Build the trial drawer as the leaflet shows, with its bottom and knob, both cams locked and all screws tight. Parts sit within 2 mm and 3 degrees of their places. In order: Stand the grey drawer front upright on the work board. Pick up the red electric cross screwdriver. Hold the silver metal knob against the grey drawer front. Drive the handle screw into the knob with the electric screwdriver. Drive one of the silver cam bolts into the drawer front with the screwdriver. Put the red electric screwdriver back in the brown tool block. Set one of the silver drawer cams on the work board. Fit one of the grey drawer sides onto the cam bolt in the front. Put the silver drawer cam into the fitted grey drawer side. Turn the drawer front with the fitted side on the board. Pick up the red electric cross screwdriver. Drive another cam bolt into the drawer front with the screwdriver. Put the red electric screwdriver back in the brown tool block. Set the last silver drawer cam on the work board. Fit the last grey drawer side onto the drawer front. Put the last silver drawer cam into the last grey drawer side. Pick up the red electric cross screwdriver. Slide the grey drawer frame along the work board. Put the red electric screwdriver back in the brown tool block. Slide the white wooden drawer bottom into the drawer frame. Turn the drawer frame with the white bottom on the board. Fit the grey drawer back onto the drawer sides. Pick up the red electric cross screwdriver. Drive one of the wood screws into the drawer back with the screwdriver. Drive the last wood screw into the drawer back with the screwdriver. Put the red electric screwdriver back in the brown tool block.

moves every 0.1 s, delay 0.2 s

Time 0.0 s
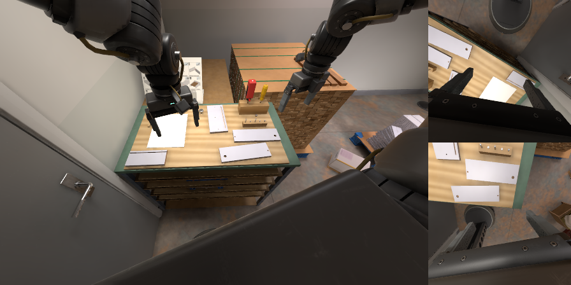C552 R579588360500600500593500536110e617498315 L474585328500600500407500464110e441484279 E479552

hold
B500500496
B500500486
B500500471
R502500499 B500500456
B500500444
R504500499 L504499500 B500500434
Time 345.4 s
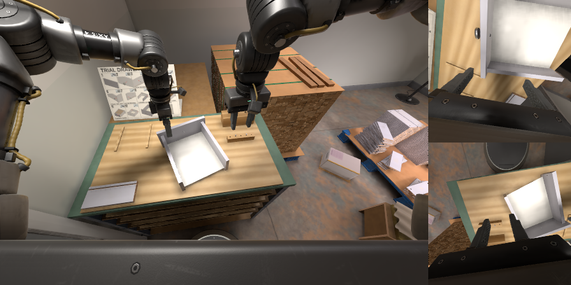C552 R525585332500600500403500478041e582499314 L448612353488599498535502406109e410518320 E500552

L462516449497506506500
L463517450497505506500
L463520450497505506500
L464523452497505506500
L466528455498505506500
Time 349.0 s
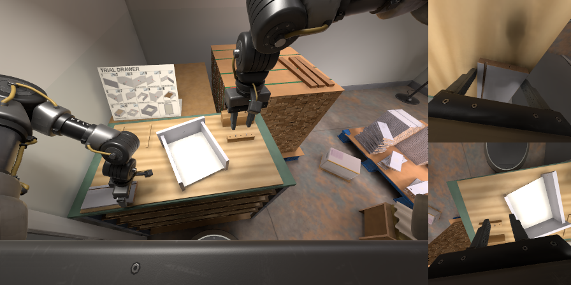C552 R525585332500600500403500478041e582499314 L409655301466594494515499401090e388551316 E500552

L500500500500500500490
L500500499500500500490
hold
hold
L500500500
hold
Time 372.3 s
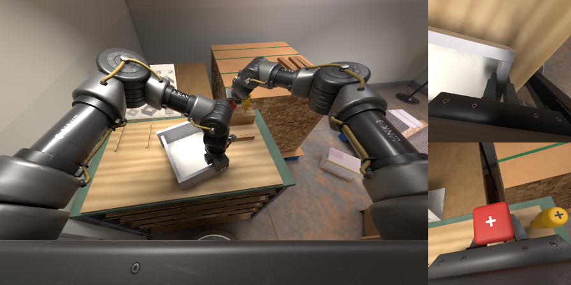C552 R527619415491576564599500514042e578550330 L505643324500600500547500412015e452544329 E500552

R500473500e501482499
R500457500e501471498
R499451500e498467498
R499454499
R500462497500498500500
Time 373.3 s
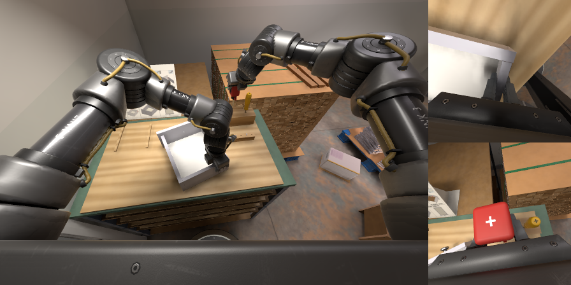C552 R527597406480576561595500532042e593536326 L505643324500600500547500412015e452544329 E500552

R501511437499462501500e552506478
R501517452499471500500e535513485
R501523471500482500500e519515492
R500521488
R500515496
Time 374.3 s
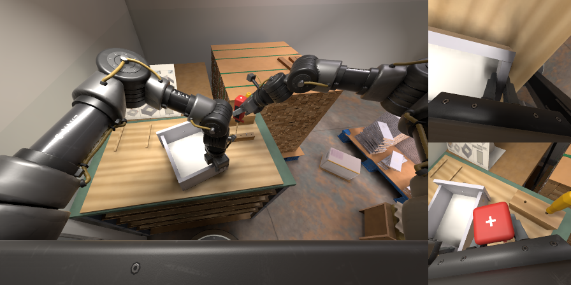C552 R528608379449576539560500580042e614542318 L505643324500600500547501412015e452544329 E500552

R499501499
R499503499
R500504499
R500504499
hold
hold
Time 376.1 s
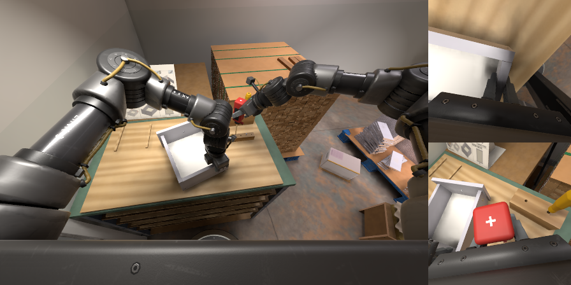C552 R528611379448576539560500580042e615545318 L505643324500600501547501412015e452544329 E500552

R501495500
R500491500
R500488500
R499491499
hold
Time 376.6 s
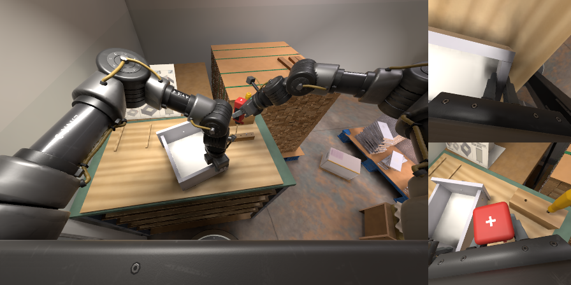C552 R528610378449576539560500580042e615544318 L505643324500600500547500412015e452544329 E500552

R500498500
hold
hold
hold
hold
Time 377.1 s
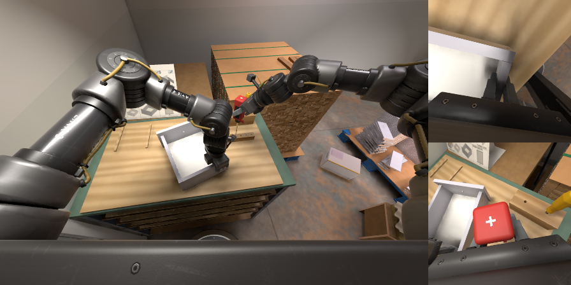C552 R528608379449576539560500580042e615543318 L505643324500600500547500412015e452544329 E500552

R500498499
hold
hold
R499501499
R499502498
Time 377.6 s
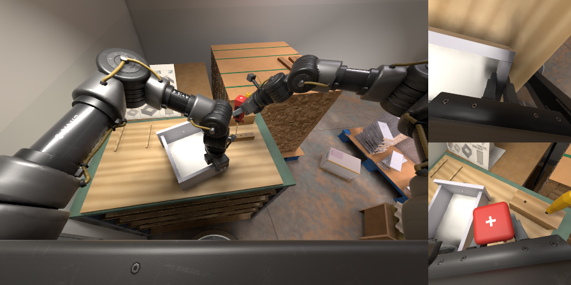C552 R528608379449576539560500580042e615543318 L505643324500600500547500412015e452544329 E500552

R499504498
R499504499
hold
hold
hold
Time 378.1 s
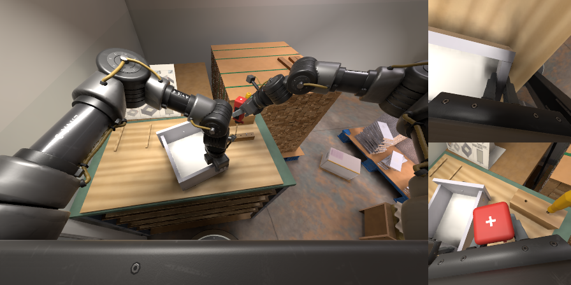C552 R528610378449576539560500580042e614544318 L505643324500600500547500412015e452544329 E500552

R499497500
R499495500
R499497500
R500501499
R500503499
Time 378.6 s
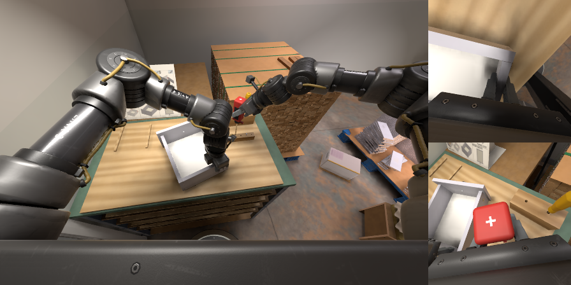C552 R527609378449576539560500580042e614544318 L505643324500600500547500412015e452544329 E500552

hold
hold
hold
hold
R499497501
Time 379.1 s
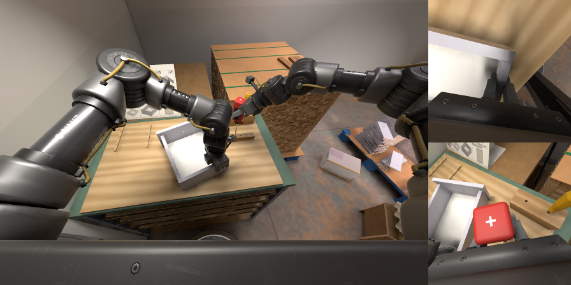C552 R527610378449577539560500580042e614544318 L505643324500600500547501412015e452544329 E500552

R498495501
R498497501
R499501500
hold
hold
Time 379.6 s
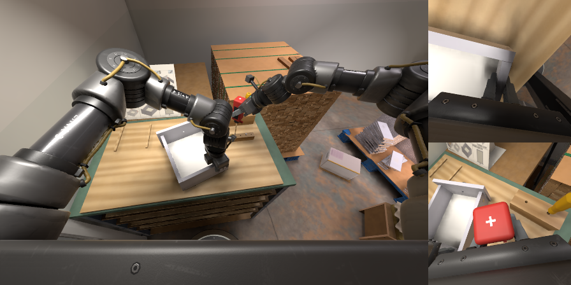C552 R527609379449576539560500580042e614544318 L505643324500600500547500412015e452544329 E500552

hold
hold
hold
R499497500
R499495501
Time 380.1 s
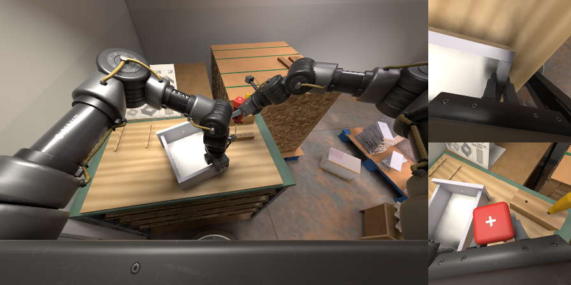C552 R527610379449577539560500580042e614544318 L505643324500600500547500412015e452544329 E500552

R498495501
R499498501
R499501500
R500502500
R500503499
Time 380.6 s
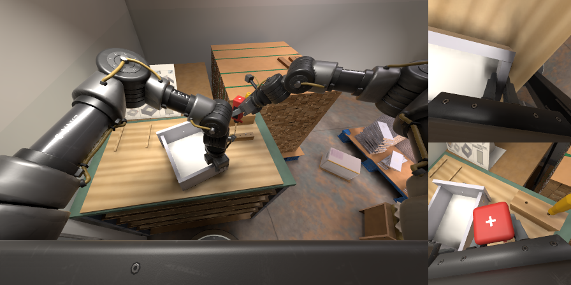C552 R526609379449576539560500580042e613544319 L505643324500600500547500412015e452544329 E500552

hold
hold
R500503500
R499502500
R499503499
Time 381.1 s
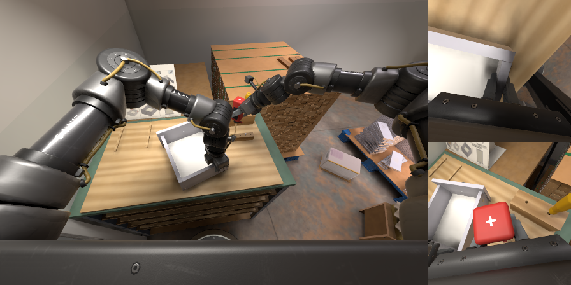C552 R526610379449577539560500580042e613545319 L505643324500600500547501412015e452544329 E500552

R499505499
R500506500e500500500
R499507500
hold
hold
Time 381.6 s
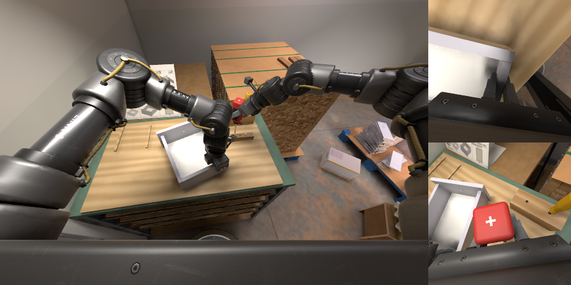C552 R526611379449577539560500580042e613545319 L505643324500600501547501412015e452544329 E500552

hold
hold
hold
R500501500
R500497500
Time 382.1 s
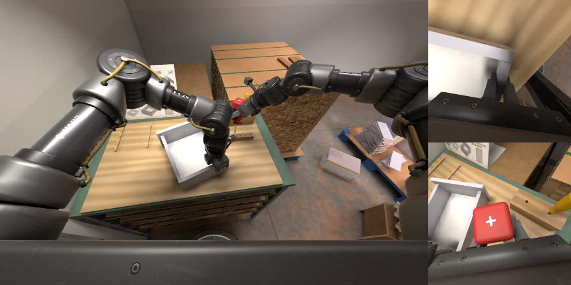C552 R526611379449577539560499580042e613545319 L505643324500600501547501412015e452544330 E500552

R499493500
R499490500
R499490500
hold
hold
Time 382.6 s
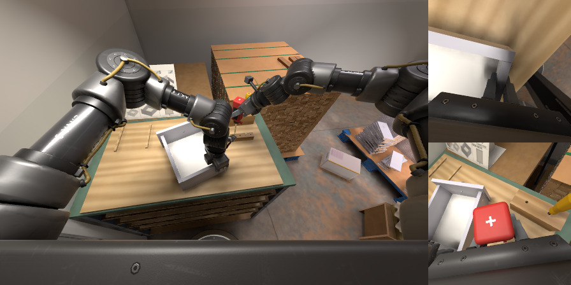C552 R526610379449577539560500580042e613543319 L505643324500600500547500412015e452544329 E500552

hold
R501495499
R501491499
R501484499
R501479499
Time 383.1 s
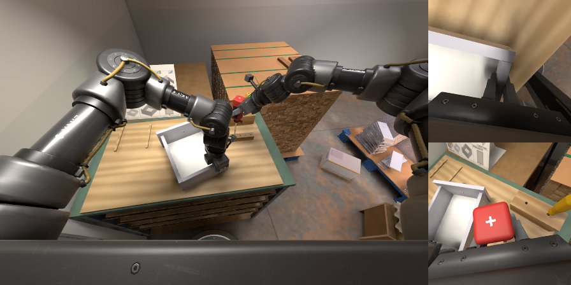C552 R526608379449576539560500580042e613542318 L505643324500600500547500412015e452544329 E500552

R500472499
R501468499498501500500
R508469496490508501500
R516474492481516502500
R523484488474523502500e496478497
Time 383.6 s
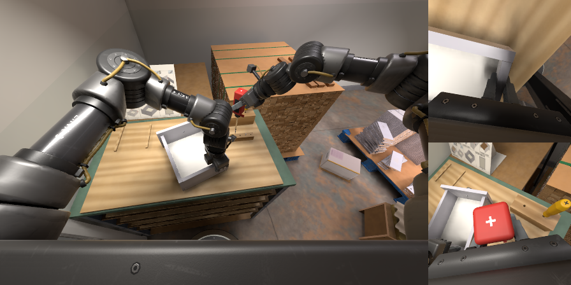C552 R527597379449577538561501579042e613535317 L505643324500600500547500412015e452544329 E500552

R525494486470526502500
R527506486468527502500
R526514485467528502500
R526523485467528502500
R525528484467528502500
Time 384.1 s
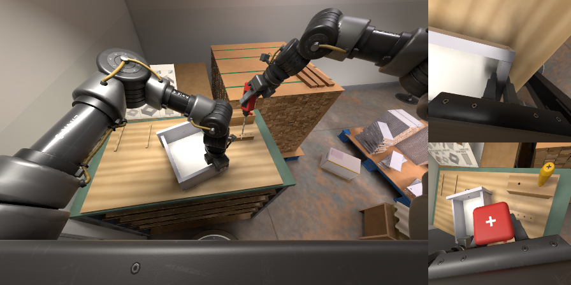C552 R538593373457588519584532543042e612530317 L505643324500600501547501412015e452544329 E500552

R525532485467528503500
R525532485467528503500
R524533485468527502500
R524535485468527502500e498524504
R523539485468527502500e498523504
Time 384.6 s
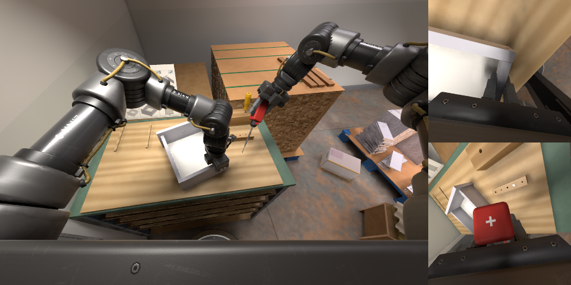C552 R550607366455589490588543481042e612541319 L505643324500600500547500412015e452544329 E500552

R523543486469527502500e497527503
R522549487470526502500e492536504
R520553489472524502500e485540506
R518556490474522502500
R513554490477519501500
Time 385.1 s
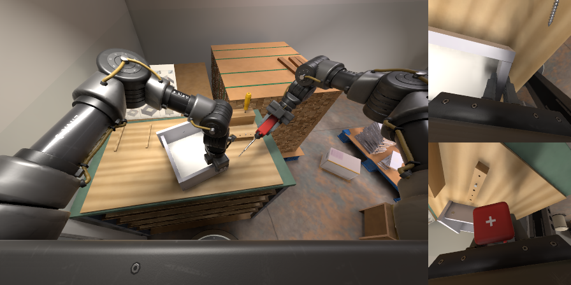C552 R560627360442576470566522428042e608555321 L505643324500600501547501412015e452544329 E500552

R500539488485513501500
R487522486492508500500
R483507489497503500500e514511491
R488500492e513503493
hold
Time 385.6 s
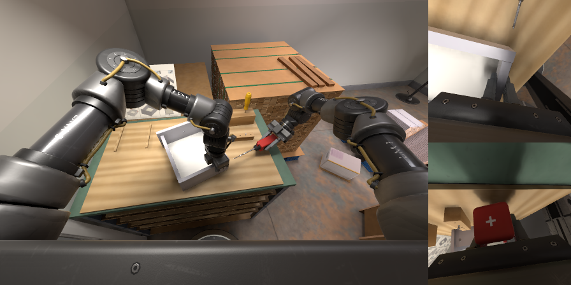C552 R561646354433566465546500411042e604570321 L505643324500600500547500412015e452544329 E500552

hold
hold
R499499500505500503500
R499499501510500506500
R499499502516500509500
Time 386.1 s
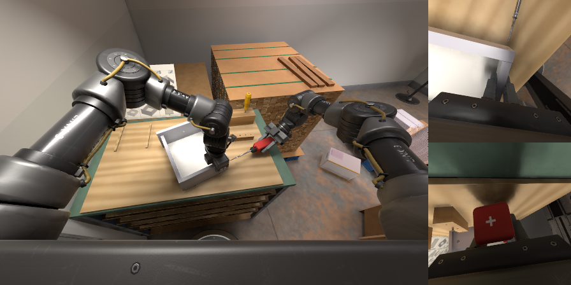C552 R559646353433566465547500411042e607570320 L505643324500600500547500412015e452544329 E500552

R500498502518500510500
R499498502520501510500e537523470
R498497503520501511500
R499497503520501511500e525527471
R499497503519500511500
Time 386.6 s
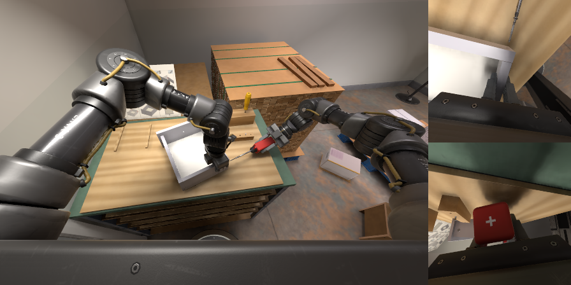C552 R558646354424563482544529415042e623579307 L505643324500600501547501412015e452544329 E500552

R499498502519500510500
R499497502519500510500
R499497501517500509500
R499497501513500508500
R499498500508500505500
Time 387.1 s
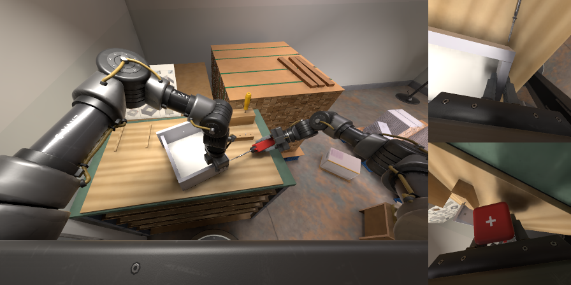C552 R558645356415552500537561430042e632588296 L505643324500600500547500412015e452544329 E500552

R500499500
hold
hold
R499500498
R497501497
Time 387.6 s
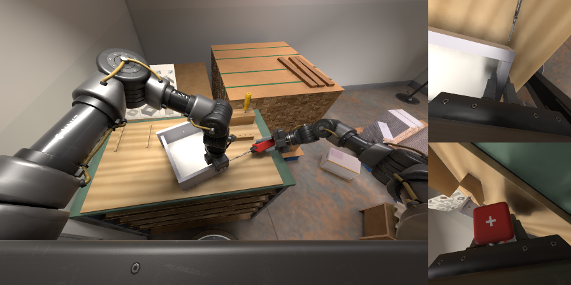C552 R558645356412547505533569436042e633589293 L505643324500600500547500412015e452544329 E500552

R496501497
R496500498
hold
R499499499
hold
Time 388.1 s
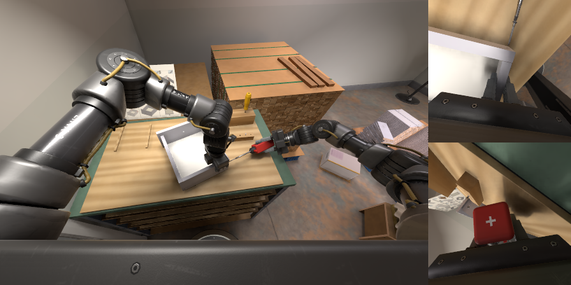C552 R556646355412547505533569436042e633590293 L505643324500600500547500412015e452544329 E500552

hold
hold
hold
R499499499
hold
R498498498
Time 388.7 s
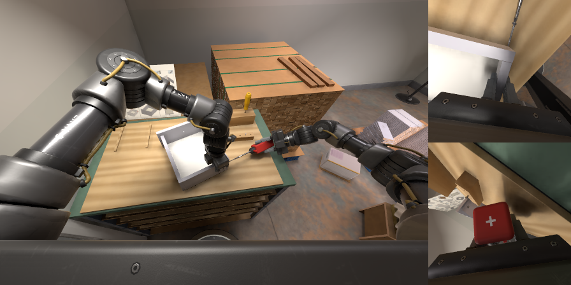C552 R556646355412547505533569436042e633590293 L505643324500600500547500412015e452544329 E500552

R498498498
hold
R498499499
R498499499
R497499498
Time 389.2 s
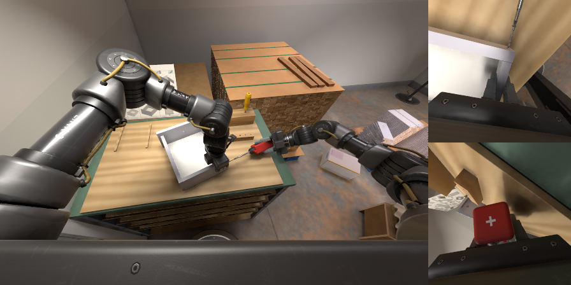C552 R556645354412547505533569436042e633590292 L505643324500600500547500412015e452544329 E500552

R496499497
R495499497
R494499497
R494499497
R495499497
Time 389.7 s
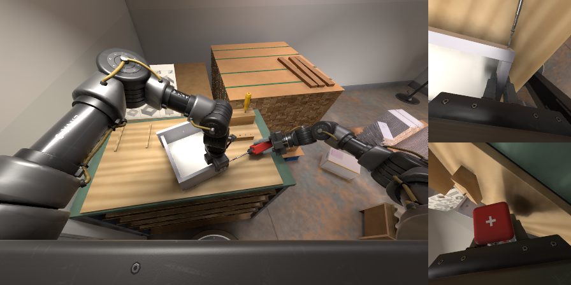C552 R554645353412547505533569436042e633591292 L505643324500600501547501412015e452544329 E500552

R496499498
R497499498
R497499498 L501500500
R497499498 L502500501
R497499498 L504500502500500499500
